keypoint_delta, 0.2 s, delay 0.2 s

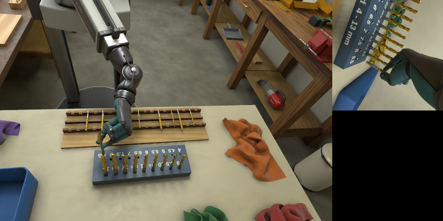R -109 531 308, -70 31 -65, 70 7 -72, 0, tips 21 37 123, 21 56 121, 6 29 74, -9 26 81, -17 28 71. Base. Camera 1468, 11 75 65, 99 -15 0

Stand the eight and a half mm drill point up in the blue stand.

R498507500499497499499497499t501509497i500493498m500500500r500500500l500500500 B500500500
